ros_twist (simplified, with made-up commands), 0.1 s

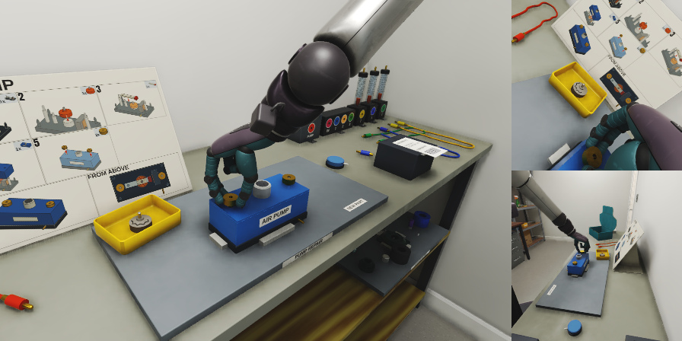R 484 287 99, 0 0 -100, 78 62 0, 18, tips 15 30 125, 24 63 125, 6 63 126, -10 41 60, -22 40 54. Camera 72 455 369, 80 -41 -45, -43 -90 5

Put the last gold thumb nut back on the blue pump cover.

twist: {linear: {x: 0.001, y: -0.002, z: -0.003}, angular: {x: -0.01, y: 0.01, z: -1.01}}
gripper: {position: 0.004}
thumb: {thumb_x: 0.000, thumb_y: 0.000, thumb_z: 0.000}
index: {index_x: 0.000, index_y: 0.000, index_z: 0.000}
middle: {middle_x: 0.000, middle_y: 0.000, middle_z: 0.000}
ring: {ring_x: 0.000, ring_y: 0.000, ring_z: 0.000}
little: {little_x: 0.000, little_y: 0.000, little_z: 0.000}
